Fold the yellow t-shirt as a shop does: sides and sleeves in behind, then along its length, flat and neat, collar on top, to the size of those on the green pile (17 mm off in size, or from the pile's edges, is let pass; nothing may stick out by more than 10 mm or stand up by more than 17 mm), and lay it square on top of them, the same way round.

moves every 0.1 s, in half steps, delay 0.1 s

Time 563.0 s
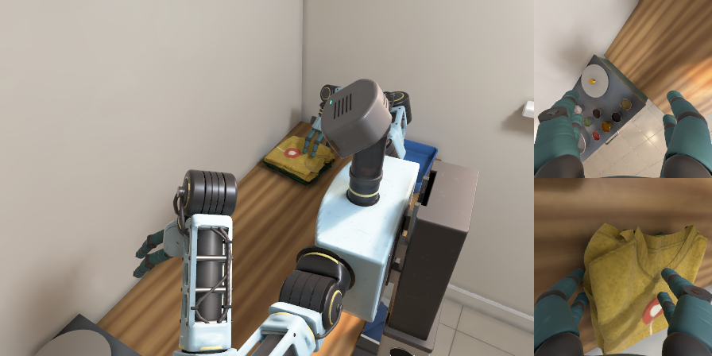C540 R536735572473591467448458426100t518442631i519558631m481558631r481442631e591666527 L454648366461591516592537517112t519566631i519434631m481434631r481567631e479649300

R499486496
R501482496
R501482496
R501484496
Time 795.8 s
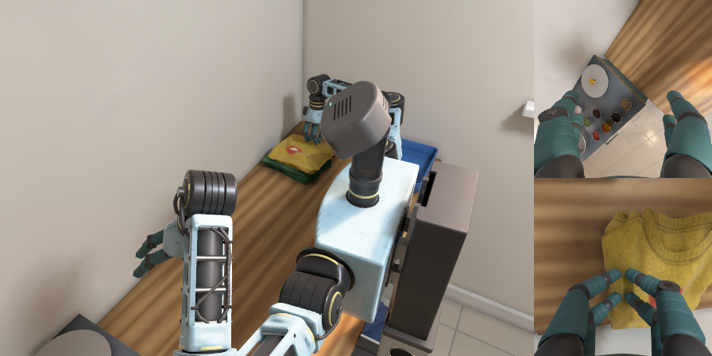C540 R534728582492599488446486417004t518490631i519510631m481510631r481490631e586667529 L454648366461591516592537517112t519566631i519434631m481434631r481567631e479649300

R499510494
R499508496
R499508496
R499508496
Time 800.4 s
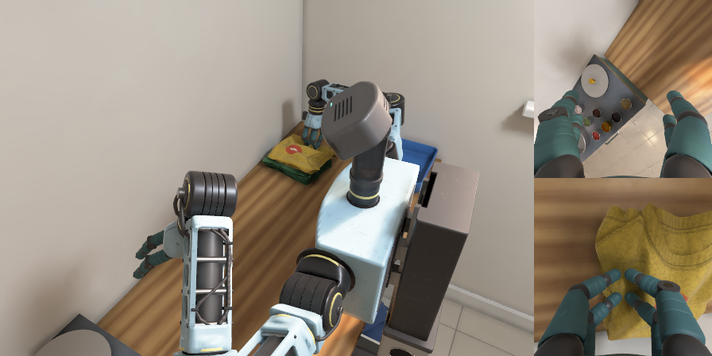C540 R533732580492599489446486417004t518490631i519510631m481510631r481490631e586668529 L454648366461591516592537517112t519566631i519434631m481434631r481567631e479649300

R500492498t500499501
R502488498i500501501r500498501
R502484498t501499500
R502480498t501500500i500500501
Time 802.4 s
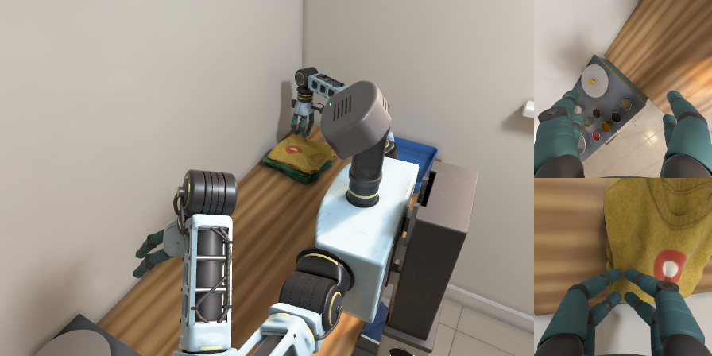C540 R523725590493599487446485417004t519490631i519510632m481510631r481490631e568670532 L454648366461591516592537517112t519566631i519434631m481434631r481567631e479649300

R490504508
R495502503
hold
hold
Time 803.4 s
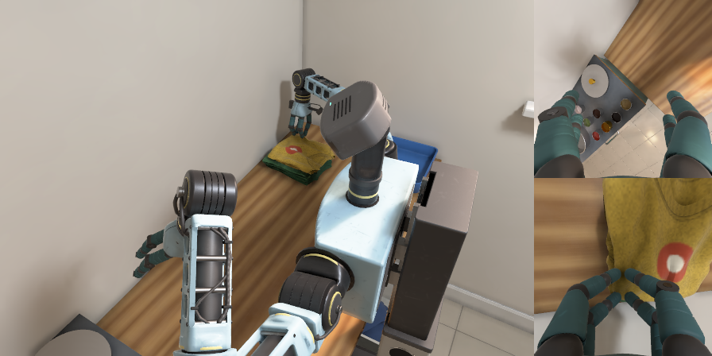C540 R521727592493599488446486417004t519490631i519510632m481510631r481490631e564671532 L454648366461591516592537517112t519566631i519434631m481434631r481567631e479649300

R500510490
R500510490
R500510490
R500510490
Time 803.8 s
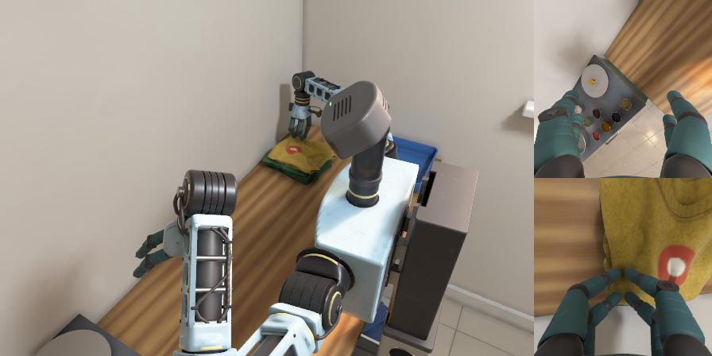C540 R521729590493599488446486417004t519490631i519510632m481510631r481490631e566671532 L454648366461591516592537517112t519566631i519434631m481434631r481567631e479649300

R500510490
R499510492e504496501
R501508494
R501506496
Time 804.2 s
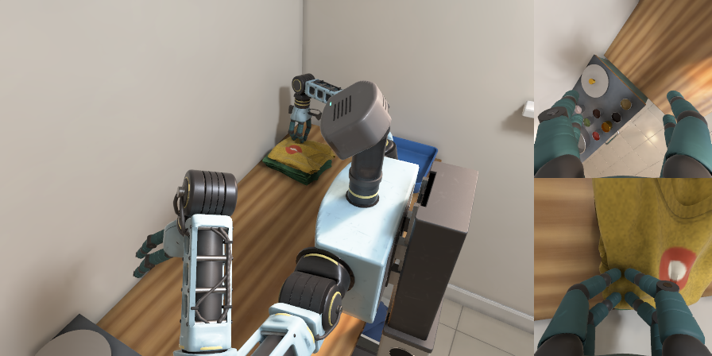C540 R521731589493599488446486417004t519490631i519510632m481510631r481490631e567672532 L454648366461591516592537517112t519566631i519434631m481434631r481567631e479649300

R501508496
R501508496
R499508496
R501508496t499500501m500501500
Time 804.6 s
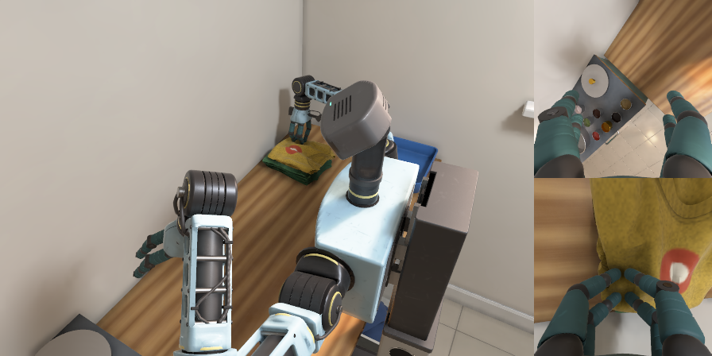C540 R521732589493599488446486417003t519490631i519510631m481509631r481490631e567671532 L454648366461591516592537517112t519566631i519434631m481434631r481567631e479649300

R499510496i500501500r500500501
hold
R498510498
R500500500i500501500
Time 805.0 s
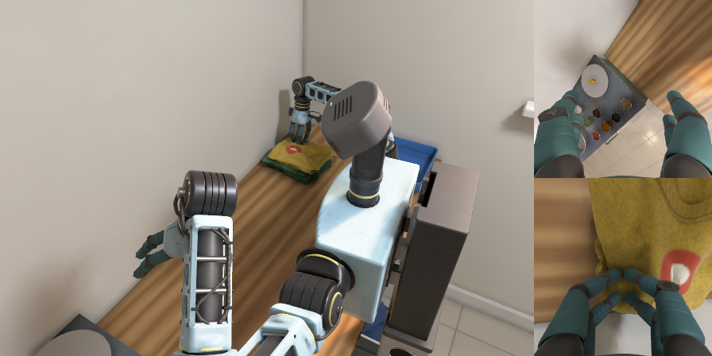C540 R521732588493599488446486417003t518490631i519510631m481510631r481490631e567671532 L454648366461591516592537517112t519566631i519434631m481434631r481567631e479649300

hold
hold
Rm500501500
Rr500499500
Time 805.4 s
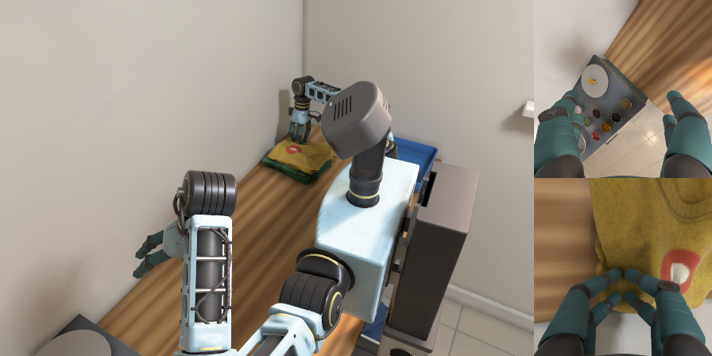C540 R521732589493599488446486417004t518490631i519510631m481510631r481491631e567671532 L454648366461591516592536517112t519566631i519434631m481434631r481567631e479649300

Rt500499500
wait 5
Rt501500500
hold
hold
Rm500501501r500499501
hold
Rt500499500
hold
hold
Rt499500500m500501500r500498500
hold
hold
R500504498
hold
R500506498
hold
R500506498
hold
Rt500499501
hold
hold
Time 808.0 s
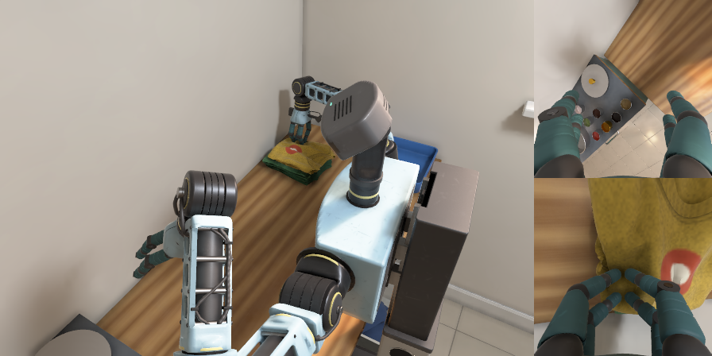C540 R521732589493599488446486417004t518490631i519510631m481510631r481490631e567671532 L454648366461591516592537517112t519566631i519434631m481434631r481567631e479649300

hold
hold
Rr500499502
Rt501499501
hold
Rr500498501
hold
Rt500499500
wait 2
R500500498r500498500
R500494498
R500488498t499499500
R502482498
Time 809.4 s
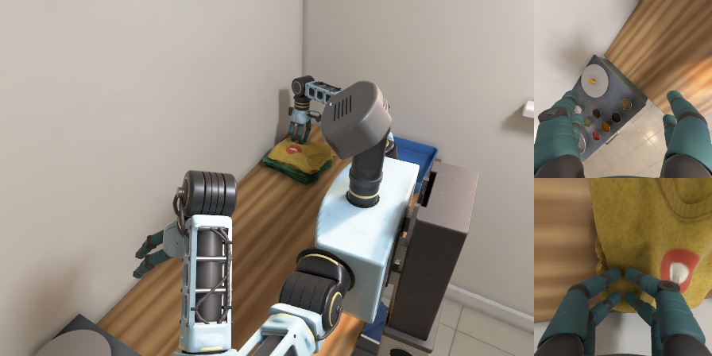C540 R520732589493599488446486417004t519490631i519510631m481510631r481490631e567671532 L454648366461591516592536517112t519566631i519434631m481434631r481567631e479649300

R502476498
R502472498m500499500
R502470498t500501500m500499500r500501500
R500468498t501494500i500506500m500506500r500495500
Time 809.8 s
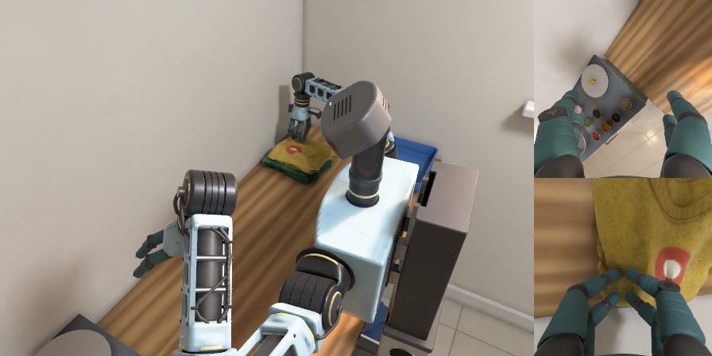C540 R521728589492599488446486417005t518489631i519510631m481510631r481489631e568670532 L454648366461591516592537517112t519566631i519434631m481434631r481567631e479649300

R501466496t501482500i500518500m500518500r500483500
R501466494502500500500t500471500i500529500m500530500r500471500
R504466491504502499500t500464500i500537500m500537500r500463500
R507464483507502497500t500462499i500540499m500540499r500460499
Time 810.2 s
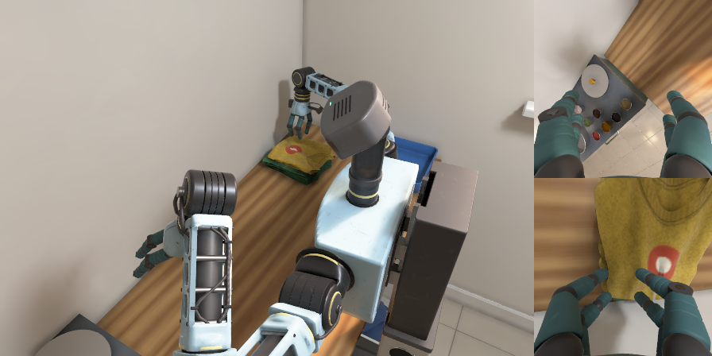C540 R521723588492599489446486417045t519468632i519529632m481529632r481471632e569669532 L454648366461591516592537517112t519566631i519434631m481434631r481567631e479649300

R513462476507502497500t500472499i500531499m500531499r500469499
R514464466507502497500
R520464459507502497500
R521466453507502497500
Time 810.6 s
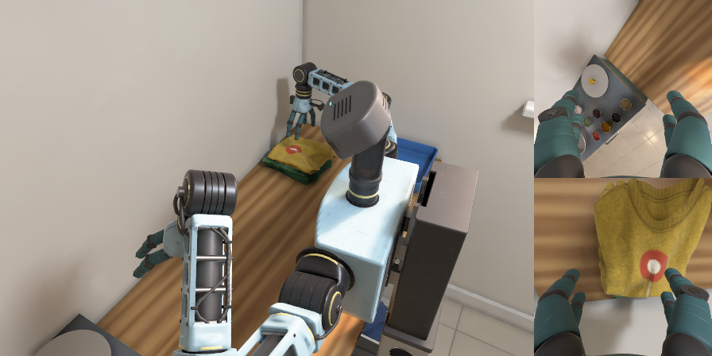C540 R522717584494600493445491417112t519435631i519564631m481564631r481435632e575667531 L454648366461591516592537517112t519566631i519434631m481434631r481567631e479649300

R524466447506502499500
R525466443504502499500
R527468442504502499500
R527468442505502497500
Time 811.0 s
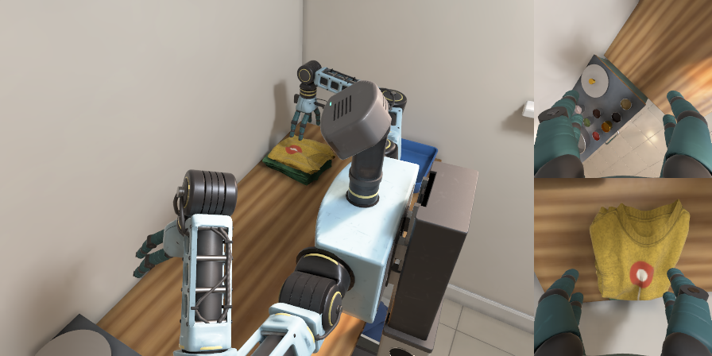C540 R526711576495600498444495417112t519434631i519566631m481566631r481434631e586665529 L454648366461591516592536517112t519566631i519434631m481434631r481567631e479649300

R526472444
R524474445502500498500
R523476451502500498500
R520480457502500498500
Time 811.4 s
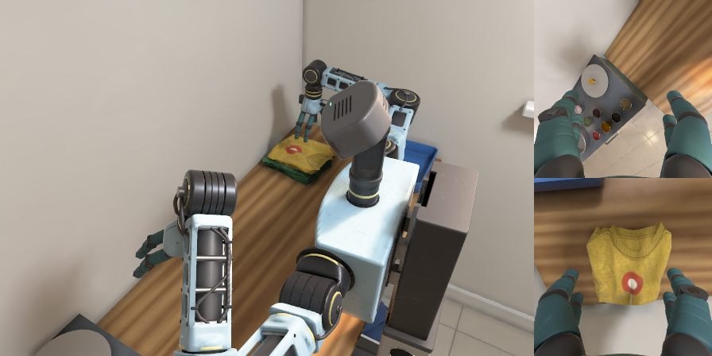C540 R530707567497600501443499418112t519434631i519566631m481566631r481434631e595664526 L454648366461591516592536517112t519566631i519434631m481434631r481567631e479649300

R514486470
hold
hold
hold
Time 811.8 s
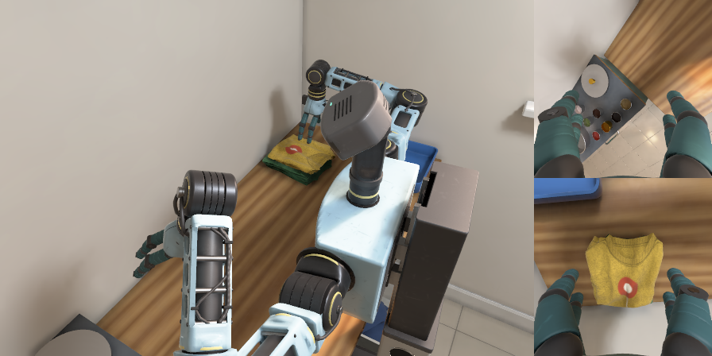C540 R532704562497600502443500418112t519434631i519566631m481566631r481434631e599663523 L454648366461591516592537517112t519566631i519434631m481434631r481567631e479649300

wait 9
R499500494t500506500i500495500m500495500r500505500
R498502489502500500500
R495504485502500498500t500505500i500495500m500495500
R495504485t500505500i500495500m500496500r500504500
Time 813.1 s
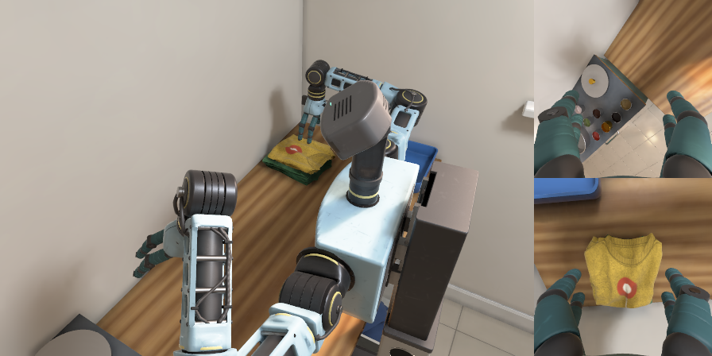C540 R532705562497600501443500418108t519439631i519562631m481563631r481437631e599663523 L454648366461591516592537517112t519566631i519434631m481434631r481567631e479649300

R493504482502500498500t500505500i500495500m500495500r500504500
R493506482502502498500t500505500i500495500r500504500
R491506480503502496500t500505500i500495500m500496500r500504500
R491506480503500496500t500505500i500496500m500496500r500504500
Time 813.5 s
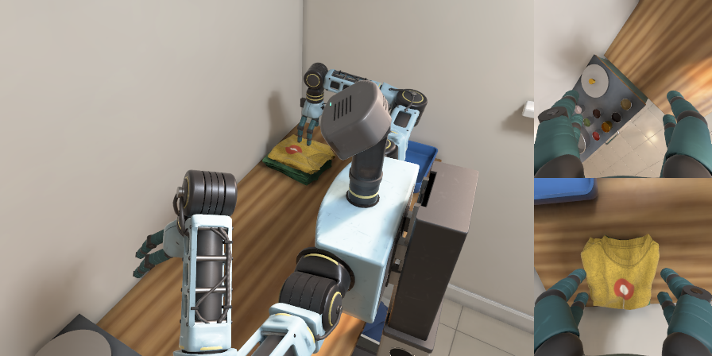C540 R531706559498600503443502418096t519445631i519557631m481557631r481442632e599663523 L454648366461591516592537517112t519566631i519434631m481434631r481567631e479649300

R491508480t500505500i500496500m500496500r500504500
R491508480502500498500t500505500i500496500m500496500r500504500
R491508480502500498500t500505500i500496500m500496500r500504500
R491508480503500496500t500505500i500495500m500496500r500504500
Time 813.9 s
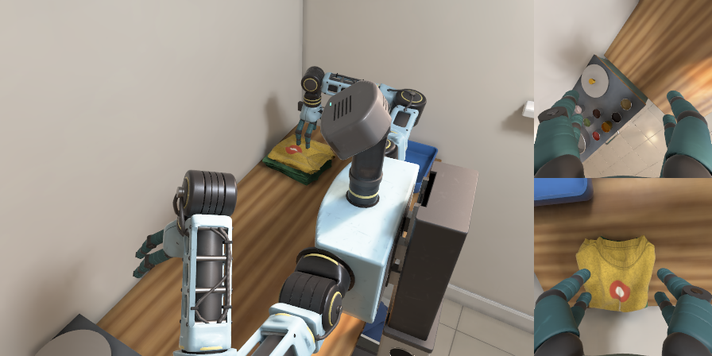C540 R529707556500600504443504418085t519450631i519552631m481553631r481446632e598663524 L454648366461591516592537517112t519566631i519434631m481434631r481567631e479649300

R493510481503500496500t500505500i500495500m500496500r500504500
R493510481503500496500t500505500i500495500m500496500r500504500
R493510482503500496500t500505500i500495500m500496500r500504500
R493510482505500497500t500505500i500495500m500496500r500504500
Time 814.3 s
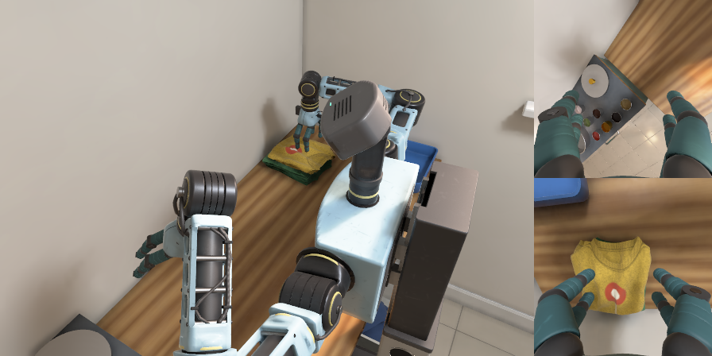C540 R527709553502600506443506418074t519456631i519547631m481549631r481451631e598663524 L454648366461591516592537517112t519566631i519434631m481434631r481567631e479649300

R493512482t500505500i500495500m500496500r500504500
R493512482502500498500t500505500i500495500m500496500r500504500
R493512482503500496500t500505500i500495500m500496500r500504500
R493512484503500496500t500505500i500495500m500496500r500504500
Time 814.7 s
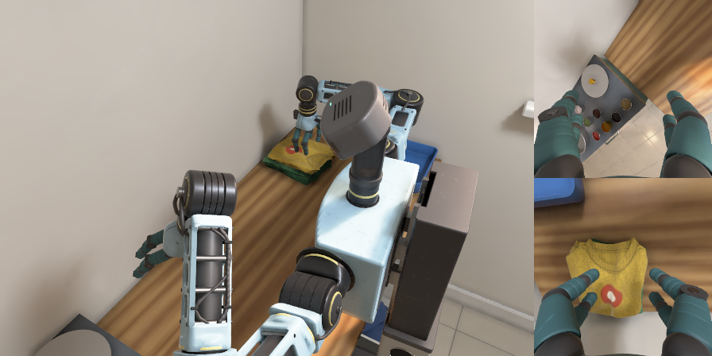C540 R526711550504600508443509418063t519462631i519542631m481545631r481455631e597663524 L454648366461591516592537517112t519566631i519434631m481434631r481567631e479649300

R494514487505500497500t500505500i500495500m500496500r500504500
R496514487t500505500i500495500m500495500r500504500
R496514489503500496500t500505500i500495500m500495500r500504500
R496512489503502496500t500505500i500495500m500495500r500504500
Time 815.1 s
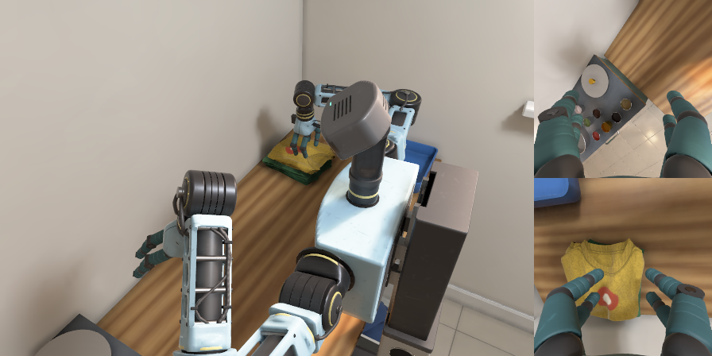C540 R525714548506599510443512419052t519468631i519536631m481540631r481459631e596664525 L454648366461591516592536517112t519566631i519434631m481434631r481567631e479649300

R496514491t500505500i500495500m500495500r500504500
R497514491t500505500i500495500m500495500r500505500
R497514491t500505500i500495500m500495500r500505500
R499514492t500505500i500495500m500495500r500505500
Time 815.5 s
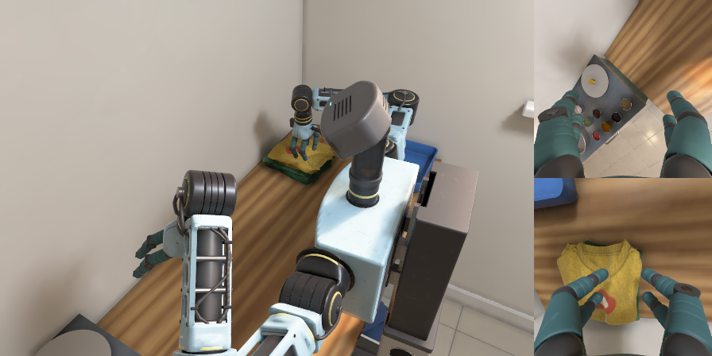C540 R524716547508599511443514419041t519474631i519531631m481535631r481463631e594664526 L454648366461591516592536517112t519566631i519434631m481434631r481567631e479649300

R497514491t500505500i500495500m500495500r500505500
R499514494t500505500i500494500m500495500r500505500
R497514493t500505500i500494500m500495500r500505500
R499514494t500505500i500494500m500494500r500506500
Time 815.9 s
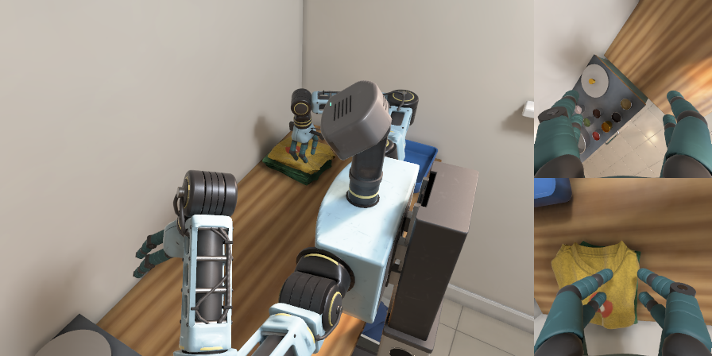C540 R523719546508599512443514419029t519480631i519526631m481530631r481469632e594664526 L454648366461591516592537517112t519566631i519434631m481434631r481567631e479649300

R499514494t500505500i500494500m500494500r500506500
R501514496t500505500i500494500m500494500r500506500
R501514496t500505500i500494500m500494500r500506500
R499514496i500494500m500494500r500506500
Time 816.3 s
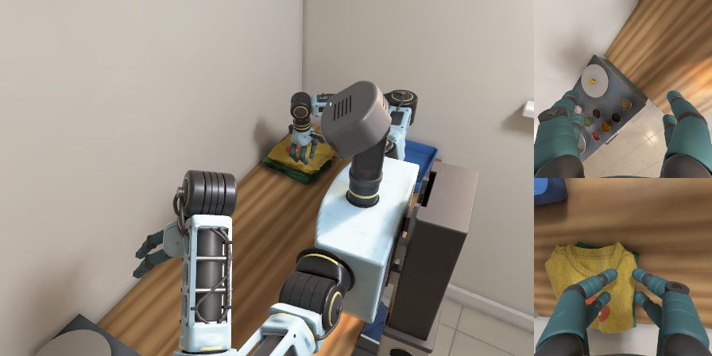C540 R523721545508599511443514419016t519486631i519519631m481523631r481475632e594665526 L454648366461591516592537517112t519566631i519434631m481434631r481567631e479649300

R499514496i500494500m500494500r500506500
R500512498i500495500m500494500r500506500
R500512498m500494500r500506500
R502510498m500494500r500506500
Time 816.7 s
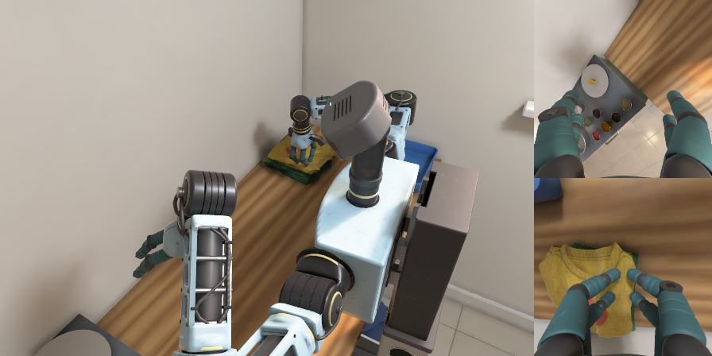C540 R523724545508599511443514419006t519490631i519512631m481517631r481482632e594665526 L454648366461591516592537517112t519566631i519434631m481434631r481567631e479649300

Rm500495500r500506500
Rt500503499i500496498m500496498r500504498
R500500498t500501500i500499500m500498500r500503500
Rr500502500
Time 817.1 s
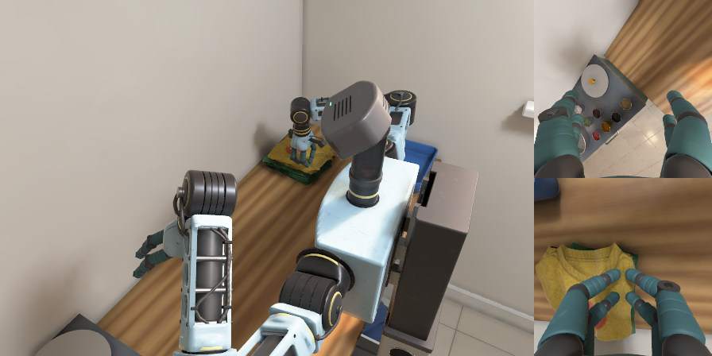C540 R523725545508599511443514419004t519490631i519510631m481511631r481488631e594665526 L454648366461591516592537517112t519566631i519434631m481434631r481567631e479649300

Rt500499501
Rt500499500i500501500
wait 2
R502500500
R502504500
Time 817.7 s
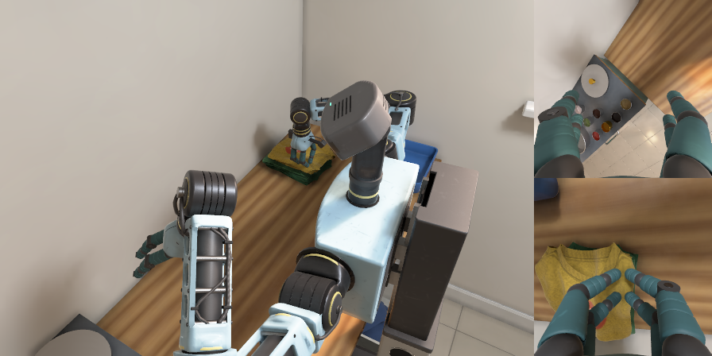C540 R523725544508599511443514419004t519490631i519510631m481510631r481490631e594665526 L454648366461591516592537517112t519566631i519434631m481434631r481567631e479649300

R502508500
R502510500
R504510501
R504510503
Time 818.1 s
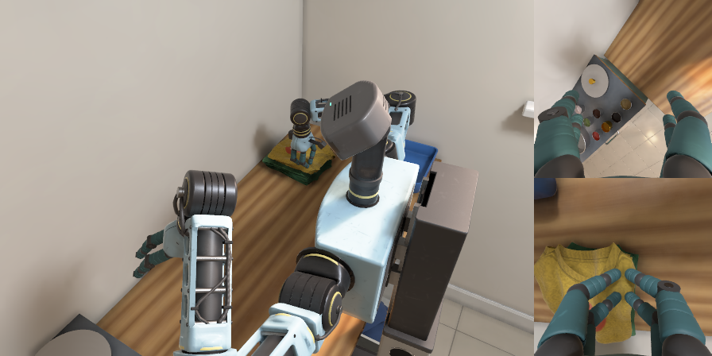C540 R523727545508599511443514419004t519490631i519510631m481510631r481490631e593665526 L454648366461591516592537517112t519566631i519434631m481434631r481567631e479649300

R505510505
R505510505
R505510505
R505510505
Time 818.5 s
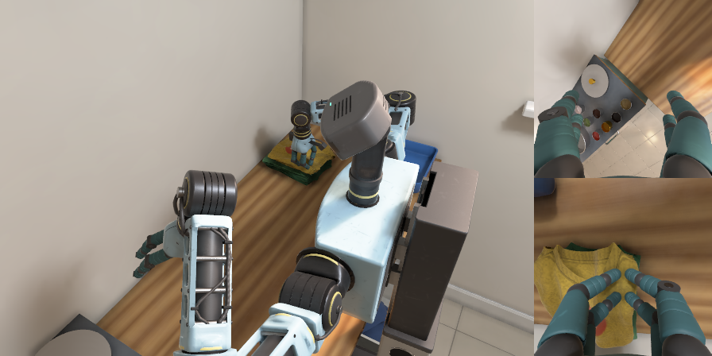C540 R523729546508599511443514419004t519490631i519510631m481510631r481490631e594665526 L454648366461591516592537517112t519566631i519434631m481434631r481567631e479649300

R505508505
R505508505
R505510505
R505510505
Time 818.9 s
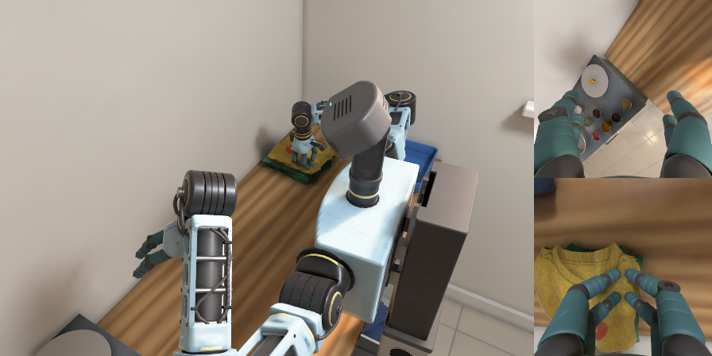C540 R524730547508599511443514419004t519490631i519510631m481510631r481490631e594665526 L454648366461591516592537517112t519566631i519434631m481434631r481567631e479649300

R505510505
R505508505
R504508503
R502508500
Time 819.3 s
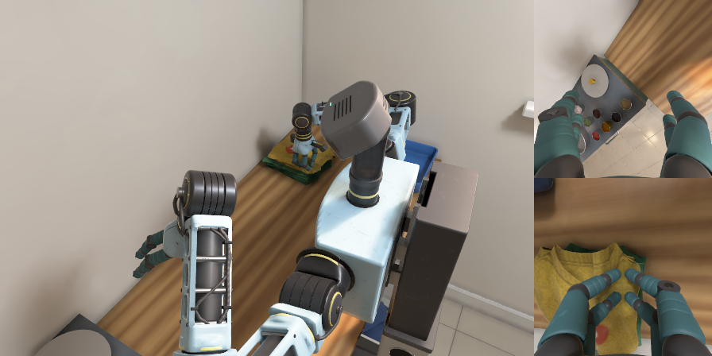C540 R524732548508599511443514419004t519490631i519510631m481510631r481490631e594665526 L454648366461591516592536517112t519566631i519434631m481434631r481567631e479649300

R502508500
R502508500
R504508501i500500501m500501500
hold
hold
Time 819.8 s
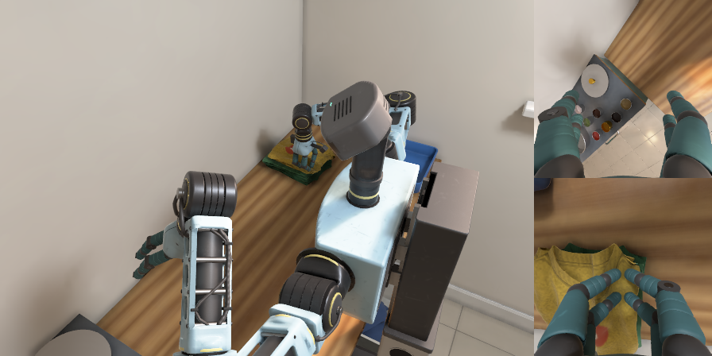C540 R524733548507599512443514419003t519490631i519510631m481509631r481490631e594665526 L454649366461591516592536517112t519566631i519434631m481434631r481567631e479649300

R502500500
Rm500502501
hold
hold
Ri500501500r500500499
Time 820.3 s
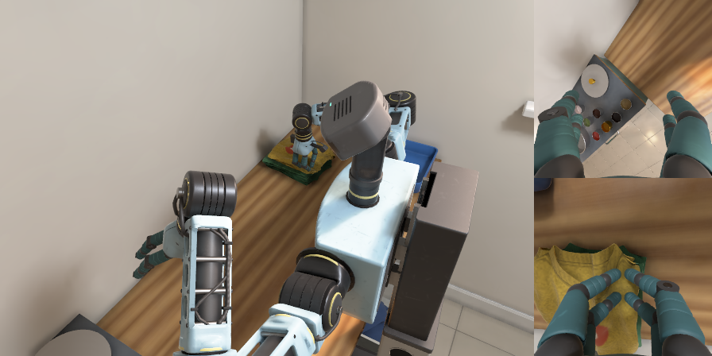C540 R524732548508599511443514419004t519490631i519510631m481510631r481490631e594665526 L454648366461591516592536517112t519566631i519434631m481434631r481567631e479649300

hold
Rm500502500
hold
hold
Rm500502501r500500501
hold
hold
Rm500501501
hold
Rr500499500
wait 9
Rm500502501
hold
hold
Rr500500501
hold
hold
hold
hold
Rm500501501
hold
Ri500500501r500500499
hold
hold
hold
Ri500501500m500502501
hold
Rr500499500
hold
hold
hold
Rm500502500
Rr500500501
hold
hold
hold
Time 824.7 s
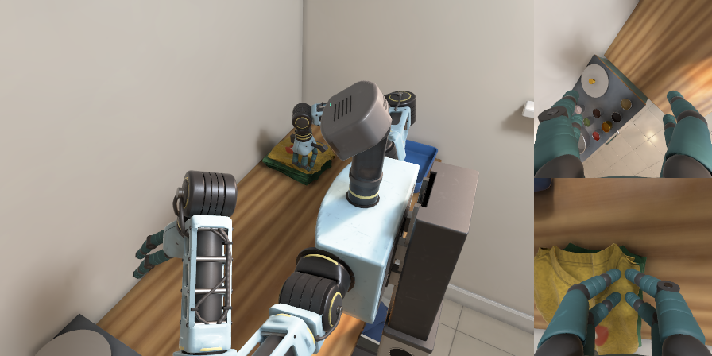C540 R524732548508599512443514419004t519490631i519510631m481510631r481490631e594665526 L454648366461591516592536517112t519566631i519434631m481434631r481567631e479649300

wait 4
Ri500501500
hold
hold
hold
Rm500501501
hold
hold
R502504500
R502506500m500502501
Rr500500499
R502506500
hold
Ri500501501
hold
hold
Rr500500501
hold
Rt500500501
hold
hold
Rm500503501
hold
hold
Rt500500499
hold
hold
Ri500502501
hold
hold
R504500501
R504494501
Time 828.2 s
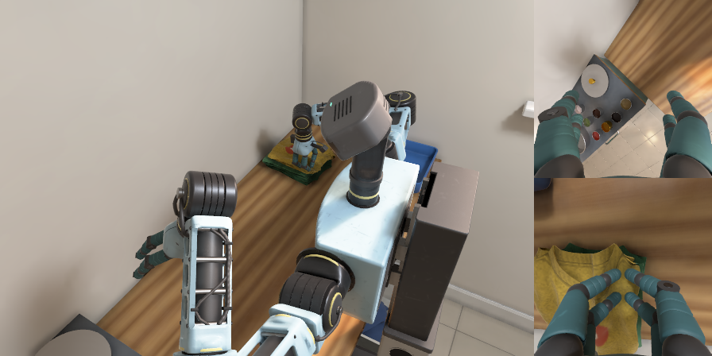C540 R524733548508599512443514419004t519490631i519510631m481510631r481490631e594665526 L454648366461591516592537517112t519566631i519434631m481434631r481567631e479649300

R502488500
R502482500r500499500
R502476498
R502472498i500499500m500500501
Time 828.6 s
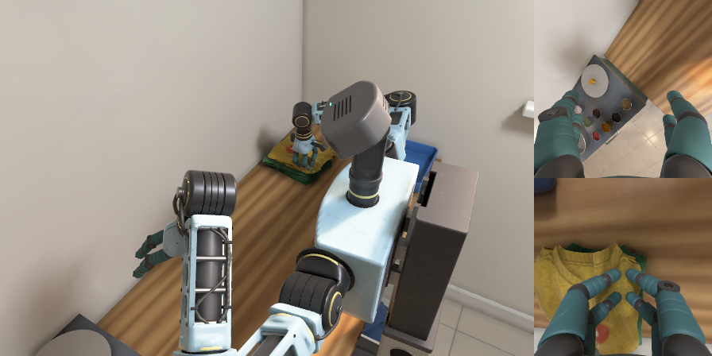C540 R525731548508599511443514419005t519490631i519511632m481512632r481490631e594665526 L454648366461591516592536517112t519566631i519434631m481434631r481567631e479649300

R502470498m500498500
R500470498t500494500i500505499m500504499r500494500
R500468500t500482500i500517499m500516499r500482500
R502466500500498502500t500471500i500529499m500528499r500471500
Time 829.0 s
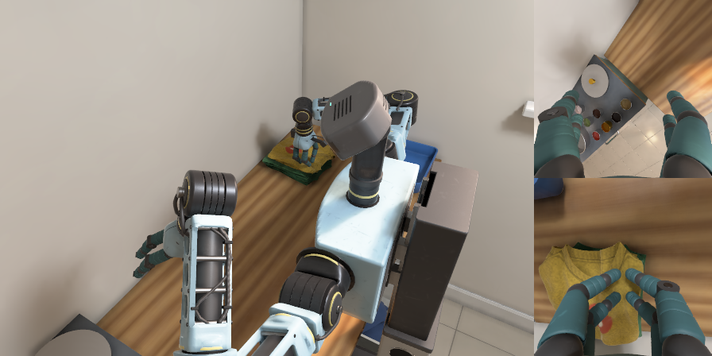C540 R525726548508599511443514419006t519489631i519511632m481512632r481489631e595664525 L454648366461591516592537517112t519566631i519434631m481434631r481567631e479649300

R504464503497498504500t500464501i500537500m500536500r500464500
R507464505495500505500t500462500i500540500m500540499r500461499
R508464512495500505500t500471499i500531499m500532499r500469499
R511464516495500505500
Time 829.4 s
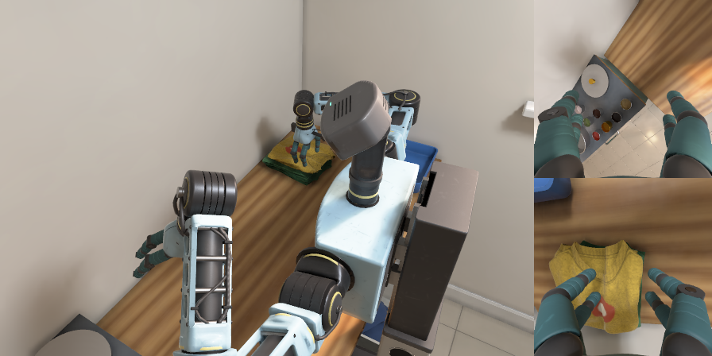C540 R525720548506599510443512419080t519451632i519547632m481546633r481454632e596664525 L454648366461591516592537517112t519566631i519434631m481434631r481567631e479649300

R514464523495500505500
R516464525495500505500t500498500
R517466528495500505500
R519466528495500505500i500501500
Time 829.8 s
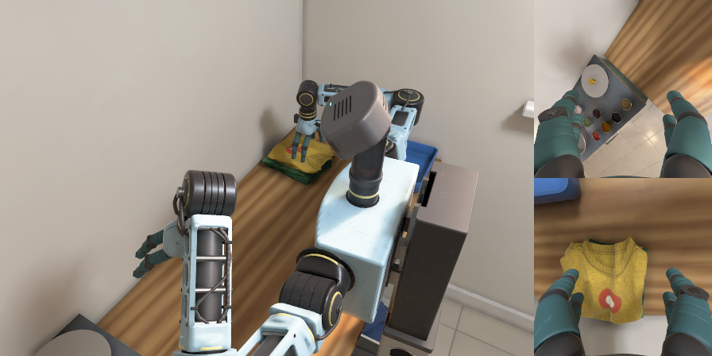C540 R527715552503600507443507418112t519434631i519565631m481566631r481434631e598663524 L454648366461591516592536517112t519566631i519434631m481434631r481567631e479649300

R519468530497500506500
R519470530497500506500
R517472530497498504500
R517474528497498504500
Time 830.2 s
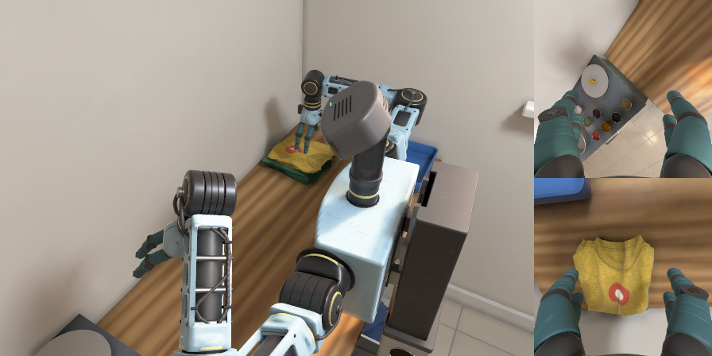C540 R530709557500600504443503418112t519434631i519566631m481566631r481434631e599662523 L454648366461591516592537517112t519566631i519434631m481434631r481567631e479649300

R516476525497500504500
R514480521
R510486514
hold
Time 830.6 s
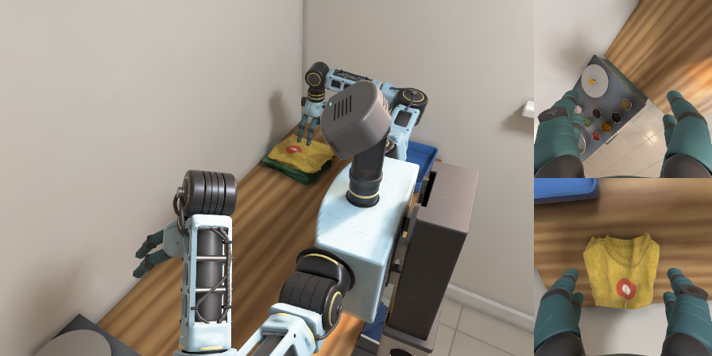C540 R532705562497600502443500418112t519434631i519566631m481566631r481434631e599662523 L454648366461591516592537517112t519566631i519434631m481434631r481567631e479649300

R504496501500500500500
R502498498
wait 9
Rt500498499i500502499m500501499r500498499
Rt500491496i500509496m500509496r500491496
Rt500481489i500519489m500519489r500481489
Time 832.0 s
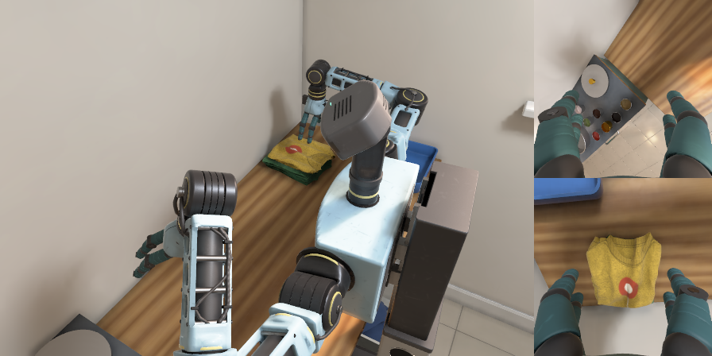C540 R533704563497600502443500418112t519434631i519566631m481566631r481434631e599662523 L454648366461591516592537517112t519566631i519434631m481434631r481567631e479649300

Rt500476484i500524484m500525484r500475484
Rt500480485i500521485m500521485r500479485
hold
hold
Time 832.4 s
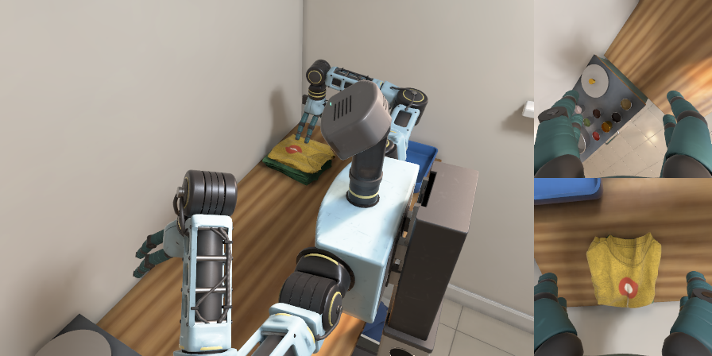C540 R533704563497600502443500418112t519410617i519588618m481588618r481412618e599662523 L454648366461591516592537517112t519566631i519434631m481434631r481567631e479649300

hold
Rt500499499
R505500495t500513509i500487509m500487509r500513509
R512502490m500487509
R519504483500500502500t500513508i500487508m500487508r500513508
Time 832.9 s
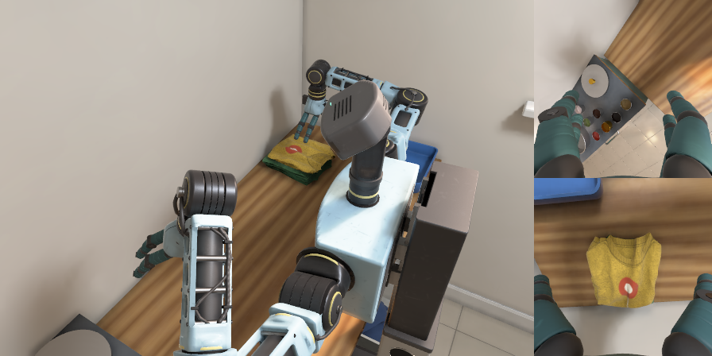C540 R533704562497600502443500418112t519408615i519592615m481593614r481408615e599662523 L454648366461591516592537517112t519566631i519434631m481434631r481567631e479649300

R526504478t500510506i500489506m500489506r500511506
R529506475498502502500t500500499i500498501m500498501r500502501
R529510475498502502500t500514506i500478509m500478509r500522509
R529514473497502504500t500505503i500493504m500493504r500507504
